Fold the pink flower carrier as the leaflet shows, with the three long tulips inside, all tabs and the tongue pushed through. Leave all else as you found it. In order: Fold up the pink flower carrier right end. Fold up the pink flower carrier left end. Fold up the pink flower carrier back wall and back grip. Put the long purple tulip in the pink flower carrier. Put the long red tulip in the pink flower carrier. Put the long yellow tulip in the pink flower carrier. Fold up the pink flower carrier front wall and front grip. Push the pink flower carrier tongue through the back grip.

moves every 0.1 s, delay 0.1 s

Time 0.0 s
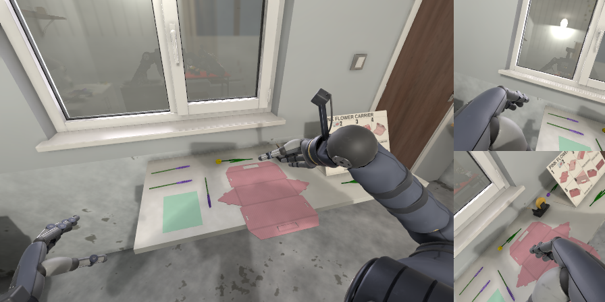C532 R531574360426553541562531573096t515488623i521606624m504606625r487607622l472604602e610592301 L420601313534549580575537446096t515512623i521394624m504394625r487393622l472396602e401624192 E465532

hold
E510504
E534515
E567528
E598541
E616549
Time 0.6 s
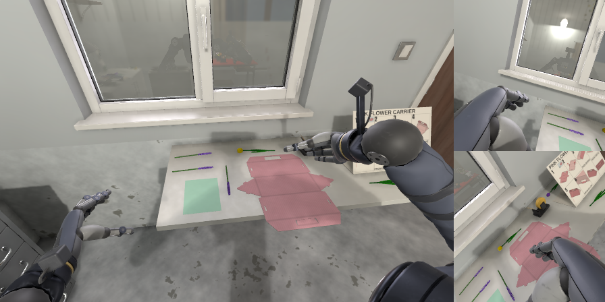C536 R554572353434553553573531560096t515488623i521606624m504606625r487607622l472604602e621590281 L437599326547549573564537433096t515512623i521394624m504394625r487393622l472396602e396623211 E475536

E617550
E600543
E569529
hold
hold
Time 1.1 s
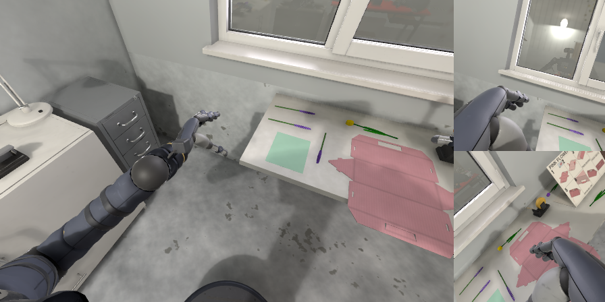C549 R612567310471553580594531514096t515488623i521606624m504606625r487607622l472604602e632585213 L497594347578549538521537410096t515512623i521394624m504394625r487393622l472396602e403618269 E506549

hold
hold
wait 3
B500500498
B500500493
B500500486
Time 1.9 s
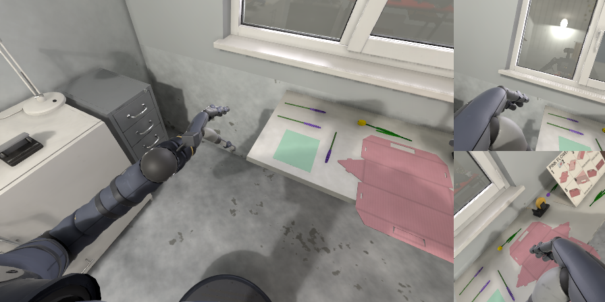C550 R614566306473553581595531511096t515488623i521606624m504606625r487607622l472604602e631585209 L501594348579549536518537409096t515512623i521394624m504394625r487393622l472396602e404617273 E508550

B500500478
R501500499 B500500471
L501500500 B500500465
B500500459
B500500453
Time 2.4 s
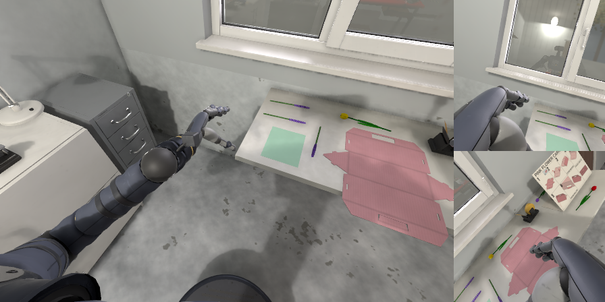C550 R614566306473553581595531511096t515488623i521606624m504606625r487607622l472604602e631585209 L501594348579549536518537409096t515512623i521394624m504394625r487393622l472396602e404617273 E508550

B500500447
B500500442
R501500499 L501499499 B500500438
B500500433
B500500429
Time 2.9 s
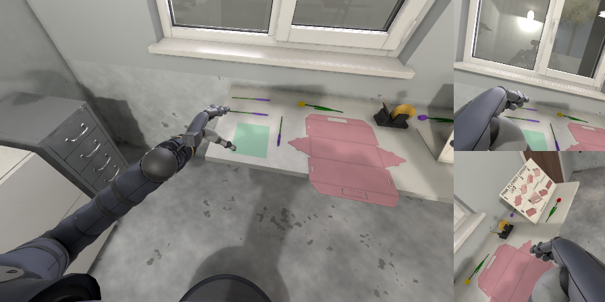C550 R615567306473553581595531511096t515488623i521606624m504606625r487607622l472604602e631585209 L501594348579549536518537409096t515512623i521394624m504394625r487393622l472396602e404617273 E508550

L500500500 B500500426
B500500423
B500500421
B500500419
B500500418
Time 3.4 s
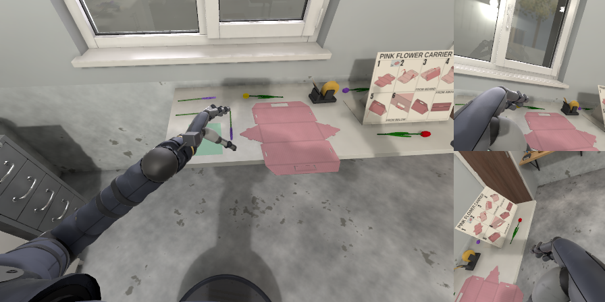C550 R615567306473553581595531511096t515488623i521606624m504606625r487607622l472604602e631585209 L501594348579549536518537409096t515512623i521394624m504394625r487393622l472396602e405617273 E508550

B500500418
B500500418
L500500500 B500500419
B500500420
B500500422
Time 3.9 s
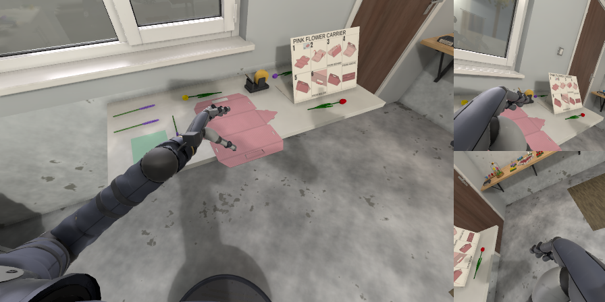C550 R615567306473553581595531511096t515488623i521606624m504606625r487607622l472604602e631585209 L501594348579549536518537409096t515512623i521394624m504394625r487393622l472396602e405618273 E508550

B500500425
B500500429
B500500432
B500500436
B500500441
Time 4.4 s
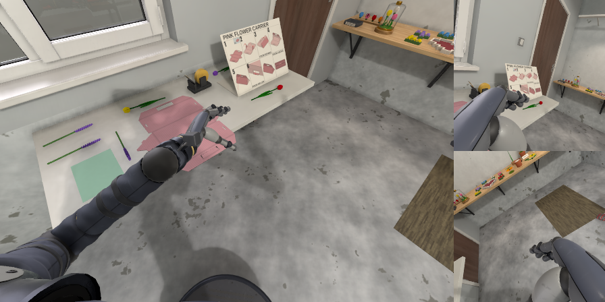C550 R615567306473553581595531511096t515488623i521606624m504606625r487607622l472604602e631585209 L501594348579549536518537409096t515512623i521394624m504394625r487393622l472396602e405618273 E508550

B500500446
B500500452
L499500500 B500500458
R499500500 B500500464
B500500470
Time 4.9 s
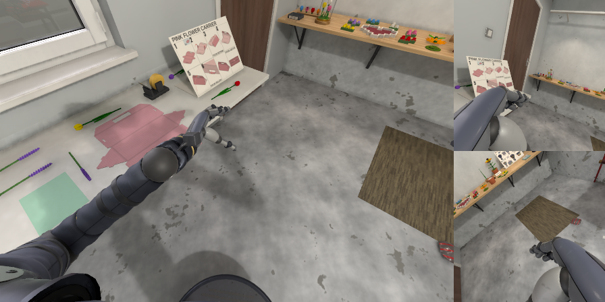C550 R615567306473553581595531511096t515488623i521606624m504606625r487607622l472604602e631585209 L501594348579549536518537409096t515512623i521394624m504394625r487393622l472396602e405618273 E508550

R499500501 L499500500 B500500477
B500500484
R499499501 L498500500 B500500491
B501500497
B506500500
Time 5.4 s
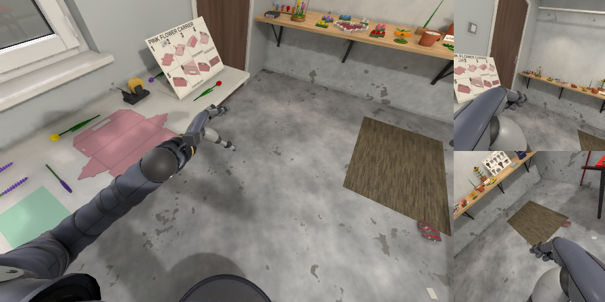C550 R614567306473553581595531511096t515488623i521606624m504606625r487607622l472604602e631585209 L501594348579549536518537409096t515512623i521394624m504394625r487393622l472396602e404617273 E508550

L500500500 B514500501
B522500501
B529500501
B537500501
B544500500
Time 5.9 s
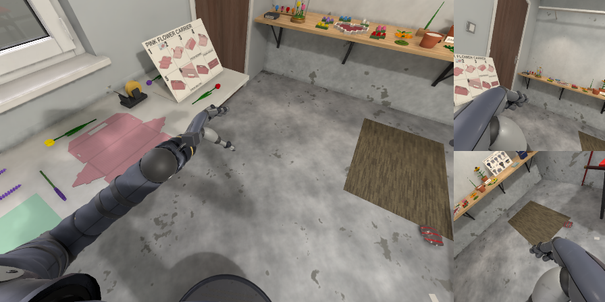C550 R614566306473553581595531511096t515488623i521606624m504606625r487607622l472604602e631585210 L500594348579549536518537409096t515512623i521394624m504394625r487393622l472396602e404617273 E508550

B550500500
B555500500
B559500500
B563500500
B566500501
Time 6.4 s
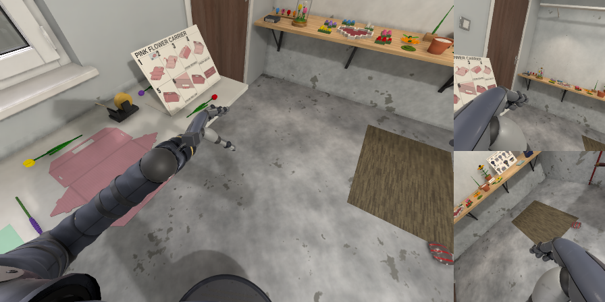C550 R614566306473553581595531511096t515488623i521606624m504606625r487607622l472604602e631585209 L501594348579549536518537409096t515512623i521394624m504394625r487393622l472396602e404617273 E508550

B568500501
B569500500
B569500500
B568500500
B566500500
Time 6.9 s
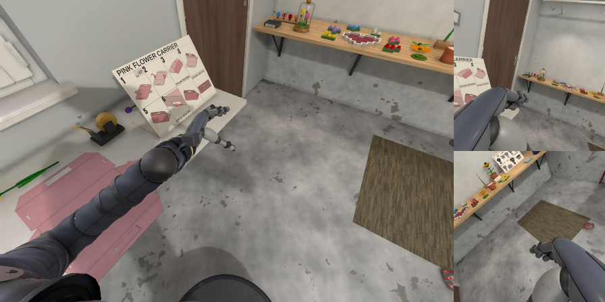C550 R614567306473553581595531511096t515488623i521606624m504606625r487607622l472604602e631585209 L501594347579549536518537409096t515512623i521394624m504394625r487393622l472396602e404617272 E508550

B563500500
B559500501
B555500501
B549500500
B543500500
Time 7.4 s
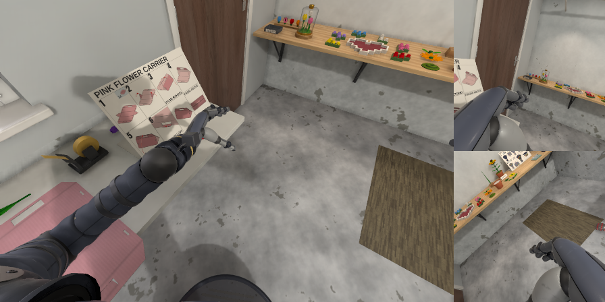C550 R614567306473553581595531511096t515488623i521606624m504606625r487607622l472604602e631585209 L500594347579549536518537409096t515512623i521394624m504394625r487393622l472396602e404617272 E508550

B536500500
B529500500
B522500500
B514500500
hold
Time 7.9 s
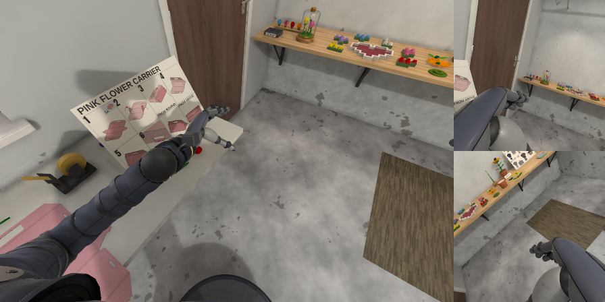C550 R614567306473553581595531511096t515488623i521606624m504606625r487607622l472604602e631584209 L500594347579549536518537409096t515512623i521394624m504394625r487393622l472396602e404617272 E508550

B501500504
B500500512
B500500521
B499500529
R499500502 L499500501 B500500537
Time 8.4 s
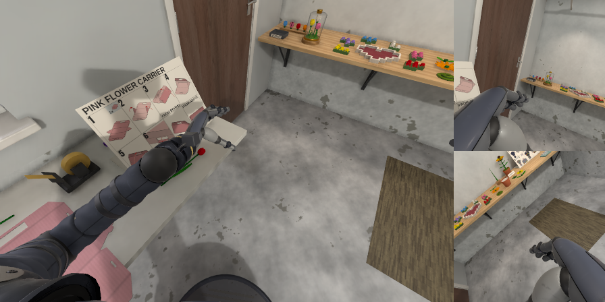C550 R614566306473553581595531511096t515488623i521606624m504606625r487607622l472604602e631585210 L500594348579549536518537409096t515512623i521394624m504394625r487393622l472396602e404617273 E508550

B500500545
B500500552
L499500500 B500500558
R499500500 B500500564
L499500500 B500500569
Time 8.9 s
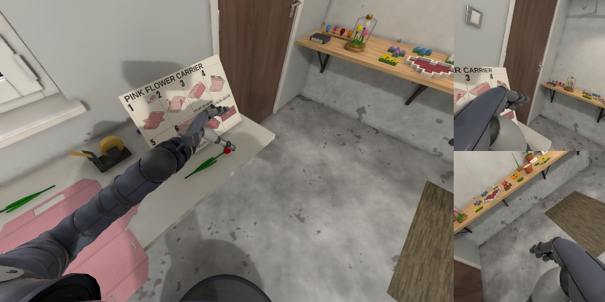C550 R614567307473553581595531511096t515488623i521606624m504606625r487607622l472604602e631584209 L500594348579549536518537409096t515512623i521394624m504394625r487393622l472396602e404617273 E508550

R499500500 B500500573
B500500576
B500500578
B500500579
B500500580
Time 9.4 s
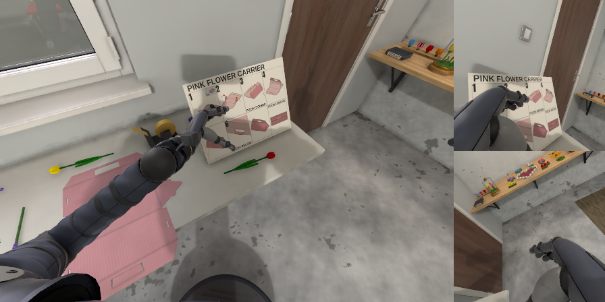C550 R614567307473553581595531511096t515488623i521606624m504606625r487607622l472604602e631584209 L500594348579549536518537409096t515512623i521394624m504394625r487393622l472396602e404617272 E508550

B500500580
B500500578
B500500575
B500500571
B500500567
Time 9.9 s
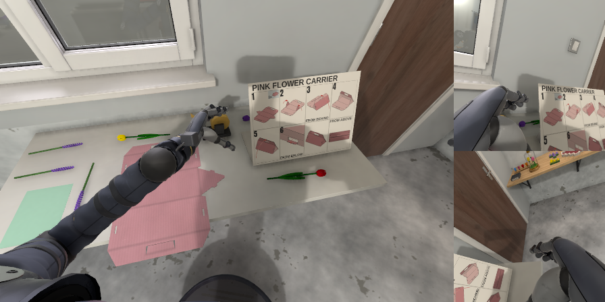C550 R614567307473553581595531511096t515488623i521606624m504606625r487607622l472604602e631584209 L500594348579549536518537409096t515512623i521394624m504394625r487393622l472396602e404617272 E508550

B500500562
B500500556
B500500549
B500500542
B500500534
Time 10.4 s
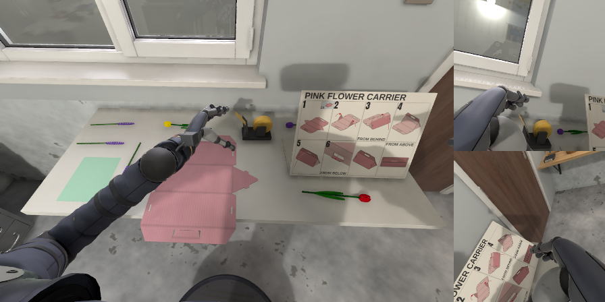C550 R614567307473553581595531511096t515488623i521606624m504606625r487607622l472604602e631584209 L500594348579549536518537409096t515512623i521394624m504394625r487393622l472396602e404617272 E508550

R501499499 L501500500 B500500526
B500500517
R501500499 L502500500 B500500508
hold
hold
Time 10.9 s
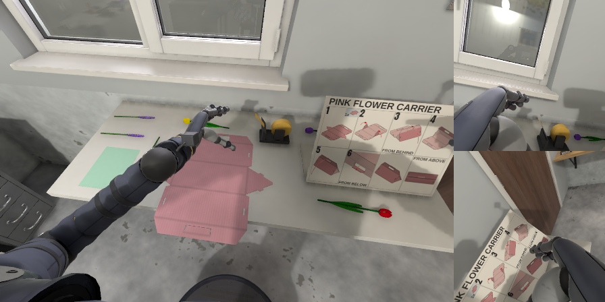C550 R614566306473553581595531511096t515488623i521606624m504606625r487607622l472604602e631584209 L501594348579549536518537409096t515512623i521394624m504394625r487393622l472396602e404617273 E508550

hold
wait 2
Ri499500500m500491500r500498500
Ri497500500m500470494r500475500l501490505
Ri495500500m501447474r501445484l504460505
Ri495500500m502448453r502440459l507438484
